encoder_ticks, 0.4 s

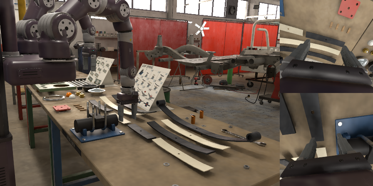R joints -11 49 35 89 0 8 -75, 407 -118 67, 0 0 -100, -100 5 0, 63. L joints 18 28 13 109 0 31 -18, 415 301 265, -1 0 -100, 0 100 0, 94. Torso joints 863. Base. Camera -239 -1051 425, 60 78 -20, 79 -61 2
1917,2603,2441,3060,2045,2134,1191,63,2248,2362,2198,3283,2047,2402,1849,94,863,0,0,2048

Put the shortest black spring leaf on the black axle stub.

1921,2606,2439,3056,2053,2137,1180,63,2243,2363,2197,3280,2045,2405,1856,94,863,4,-4,2040
